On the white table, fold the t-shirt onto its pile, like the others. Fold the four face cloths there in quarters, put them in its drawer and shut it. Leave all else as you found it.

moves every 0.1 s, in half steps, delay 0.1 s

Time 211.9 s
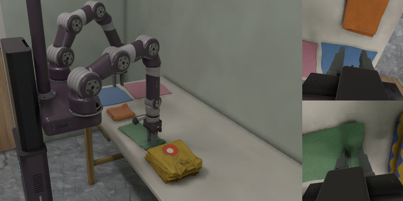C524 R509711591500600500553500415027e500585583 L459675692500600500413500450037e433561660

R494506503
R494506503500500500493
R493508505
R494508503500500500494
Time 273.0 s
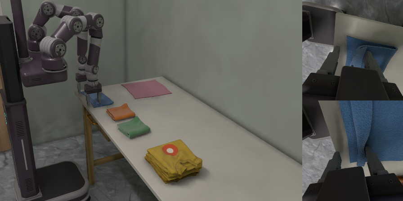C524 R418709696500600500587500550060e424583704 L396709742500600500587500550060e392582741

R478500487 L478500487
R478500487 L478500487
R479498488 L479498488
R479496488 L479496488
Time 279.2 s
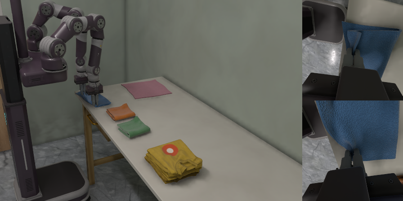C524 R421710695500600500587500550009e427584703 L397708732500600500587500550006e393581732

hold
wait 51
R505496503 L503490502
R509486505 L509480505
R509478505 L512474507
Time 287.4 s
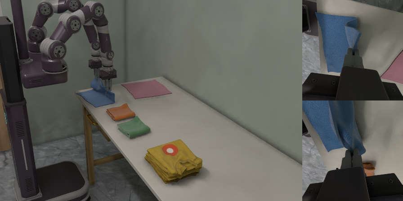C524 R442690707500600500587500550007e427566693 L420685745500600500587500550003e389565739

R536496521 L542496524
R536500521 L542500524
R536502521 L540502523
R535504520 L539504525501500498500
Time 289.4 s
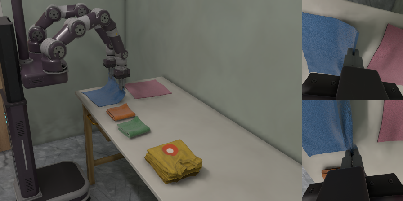C524 R461692718500600500587500550007e434575694 L441687757501600500587499550003e398576746

R479486485 L471490483
R476488486 L471490483
R472492484 L467492481
R472494481 L464494482
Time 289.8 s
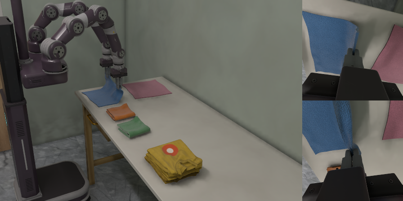C524 R455689714500600500587500550007e431570693 L434685753501600500587500550003e395571743

R470498480 L463498481
R468502479 L461502480
R468506479 L462508478
R468510479 L464510479
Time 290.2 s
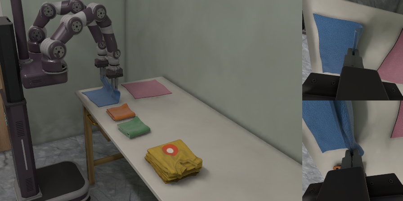C524 R449690710500600500587500550007e429568692 L426686749501600500587499550003e392568741

R468512479 L463514481
R467514481 L463518481
R469516482 L465522480
R471518483 L467524481
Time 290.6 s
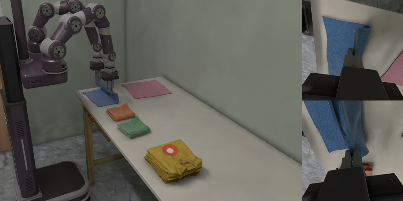C524 R442693706500600500587500550007e428569693 L419690745500600500587500550003e391569740

R473520482 L469526482
R475522483 L472526484
R477524484 L473528487
R479524485 L475528488
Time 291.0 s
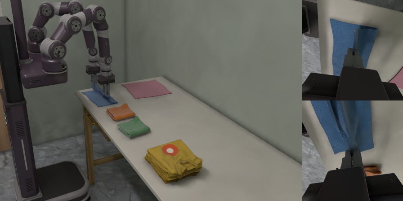C524 R437698703500600500587500550007e428572694 L413696742500600500587500550003e392572738

R482524487 L477528489
R484522488 L480528491
R485522489 L482528492
R486522492 L484526491
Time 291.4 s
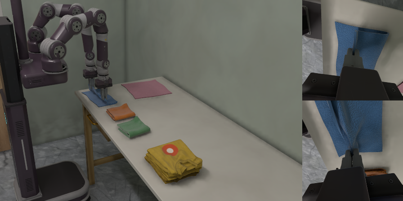C524 R434703701500600500587500550007e429576696 L409703740500600500587500550003e394577738

R488520493 L488522493
R490518494 L490520494
R493512496 L493512496
L497504498
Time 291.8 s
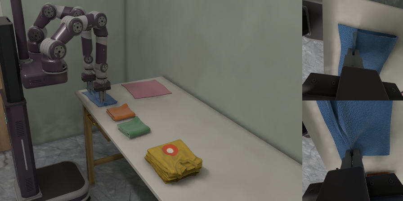C524 R432707700500600500587500550007e429580697 L407707739500600500587500550003e395580737

R499498497
hold
hold
hold
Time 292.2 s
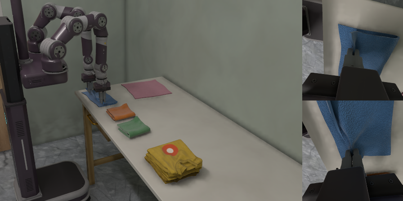C524 R432707700500600500587500550007e430580697 L407707739500600500587500550003e395581737

hold
R493498496e502500501 L492498498500500500510e490500497
R488498493500500500515e501500505 L487498495500500500518e487500495
R486498492 L486498492e491500492
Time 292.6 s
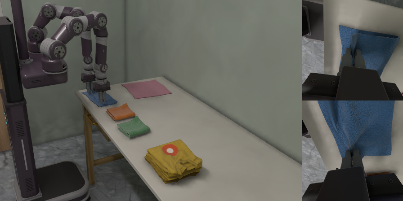C524 R431707699500600500587500550011e430580698 L406707738500600500587500550021e394581736

R484498491500500500521 L486496492500500500511e492498493
R486498492 L484496491e488498493
R486496492500500500511e498500499 L486496492500500500511e485498494
R484496491e499498506 L486498492e490500494
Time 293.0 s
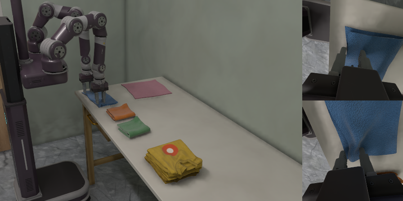C524 R428707697500600500587500550043e429580698 L403707737500600500587500550043e391581735

R485496494500500500511e498500508 L486498492500500500511e491500495
R485498494e495500504 L486498492e490500494
R486498492e495500501 L486496492e487498495
R491488492e495490497 L489488496e486492496
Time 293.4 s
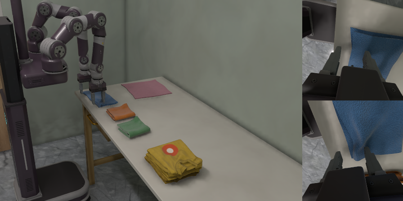C524 R426706696500600500587500550054e428580699 L401707735500600500587500550054e390580734

R495480493e496482495 L492480498e484484500
R499476495e495478493 L493476500e484480500
R499474495e493474489 L493474500e484478500
R497474494 L495474501
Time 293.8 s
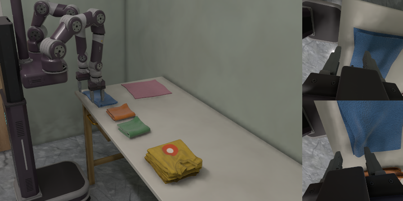C524 R425703695500600500587500550054e427576698 L399703735500600500587500550054e386577734

R498478496 L496478500
R498486499 L497486501
hold
R498498499
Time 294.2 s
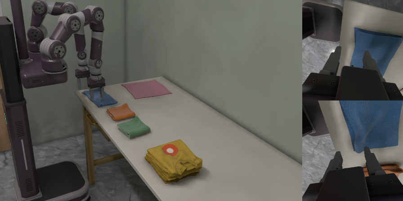C524 R425699694500600500587500550054e426572696 L399699735500600500587500550054e384574734

hold
L500498500500502500500
R500496500501506498500 L500492507500516500500
R502496501501512498500 L501486514500532500500
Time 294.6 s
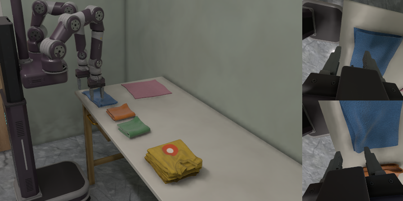C524 R425699694500600500587500550054e426572696 L399699736500600500588500548054e384573734

R502496504500514500500 L501484519500538500500
R502494504500514500500 L501484522500540500497
R502494504500516500500 L503482523500540500500
R502494504500518500500 L502480524500540500500
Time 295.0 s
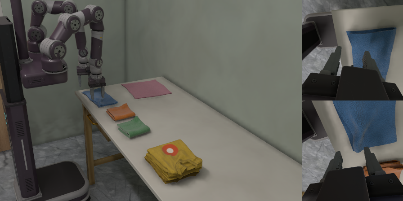C524 R426698695500600500592500540054e426571696 L400696740500600500598500522051e383571736

R502494504500518500500 L502480524500540500500
R502494504500518500500 L503482527500540500500
R504494505500518500500 L505482528502540501500
R504494505500520500500 L505480531502540501500
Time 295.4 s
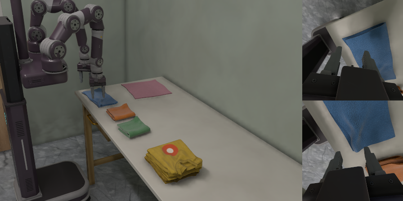C524 R427697696500600500597500526054e425570695 L401691746500600500599500488051e380568741

R504494505500520500500 L505480531500540500497
R504494505500520500500 L505482531500540500500
R506494506500520500500 L506482534500540500500
R506494506500522500500 L508482535501540498500
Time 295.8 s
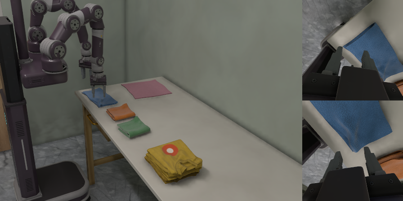C524 R428696698500600500599500511054e425569695 L402687753500600499591500459048e378565745

R504494505500524500500 L508484535502540501500
R504496505500524500500 L509484536502540501497
R504496505500522500500 L508484537500540500500
R504496505500522500500 L510486538500540500500
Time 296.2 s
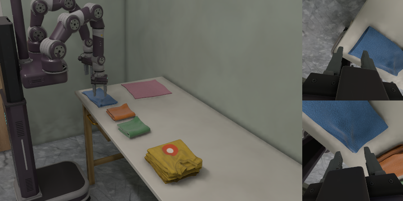C524 R429695699500600499600500494054e425569695 L404684761500600499576500434045e377564749

R504496505501524498500 L512488539500540500500
R506498506501524498500 L513488538503540499500
R506500506500522500500 L513490538503538499500
R506500506502524501500 L512490539500540500497
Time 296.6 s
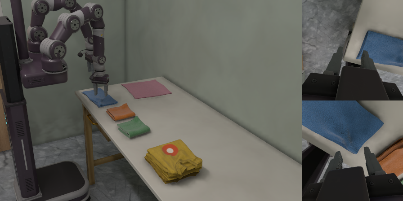C524 R431695700500600500597500477054e425568695 L407682770500600500553500415045e377564753

R504500505502524501500 L512492539500540500500
R504498505500524500503 L513492538500540500500
R504500505500522500500 L513492538503540499500
R504502505500522500500 L514494540503538499500
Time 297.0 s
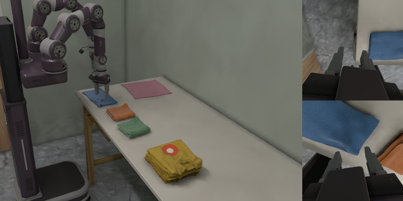C524 R432695702500600500592500460057e426569695 L410681778500600500526500403042e378565757

R504502505500524500500 L514494540500540500500
R506502506500524500500 L515494539500540500497
R504504505500522500500 L515496539501540498500
R504502505500522500500 L516498537501540498500
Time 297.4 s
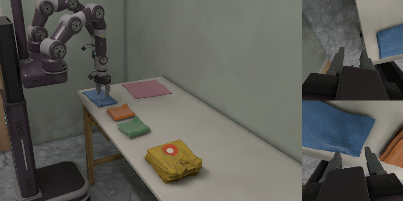C524 R433696703500600500583500445057e427570696 L413680787500600499496499400039e379568762

R504502505501520498500 L514498536502538501500
R504504505500520500500 L514496536502538501500
R504504505500520500500 L514496536501540498500
R504502505500520500500 L513498533501540498500
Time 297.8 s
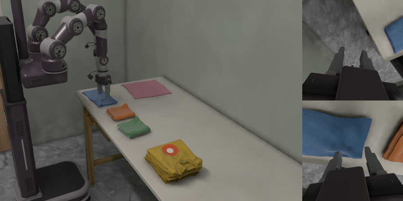C524 R434697704500600500574500432057e428571698 L417680795500600500467500406039e380571766

R504502505500520500500 L514498531501540498500
R505502503500518500500 L512498530500540500500
R505502503500518500500 L512498530500538500500
R504502505500518500500 L511498529503538499500
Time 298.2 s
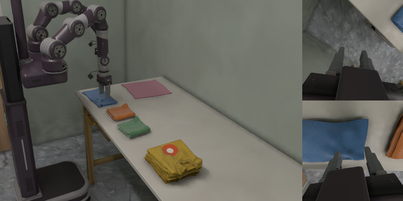C524 R435698705500600500563500423057e429572698 L420680802500600499441499419039e382574770

R502502504501516498500 L512498528503540499500
R502502501500514500500 L511498525501540498500
R503502502500514500500 L509498524500540500500
R503502502500512500500 L509498521500536500500
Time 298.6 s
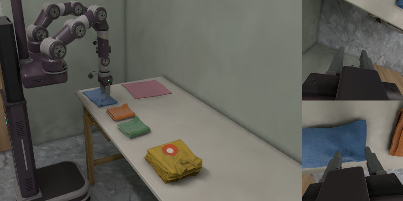C524 R436699706500600500554501416057e429572699 L422680808500600500420500440039e383577772

R502500501498508499500 L505498512500524500500
hold
hold
hold
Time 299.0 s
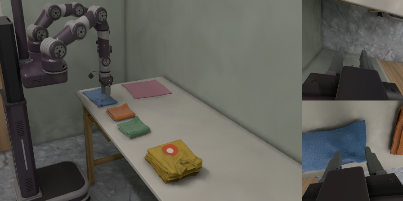C524 R437699707500600500551500414057e430573699 L423680810500600499414499449039e383579773

hold
hold
R498500499 L499496497
hold
hold
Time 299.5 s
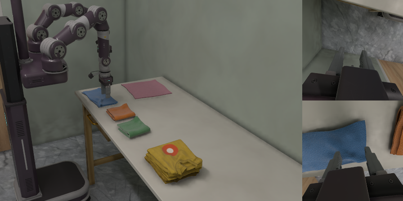C524 R437699707500600500551500414057e430573699 L423680810500600500414500449039e383578773

L499498497
hold
hold
R501510498500500500500
R501522498502500501500
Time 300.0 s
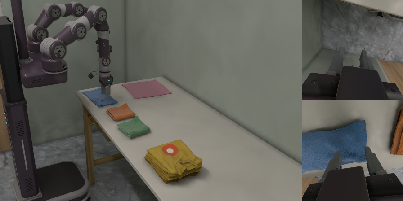C524 R437699707500600500551500414057e430573699 L423680810500600500414500449039e383578773

R499528497
R501526498
R499526497503498499500
R500526496
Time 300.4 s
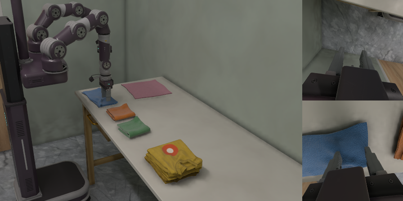C524 R437705707499600500551500414057e431578701 L423680810500600500414500449039e383578773

R499518497
R499512497
R499510497
R499510497502500501497
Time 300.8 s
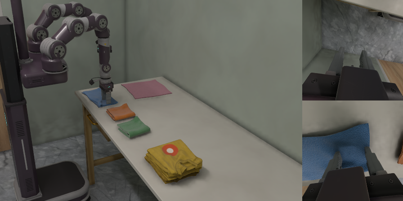C524 R437709707500600501552501415057e430583699 L423680810500600500414500449039e383578773

R499508497
R497510498500500500497
R497510501
R495508504500500500495 L501498498
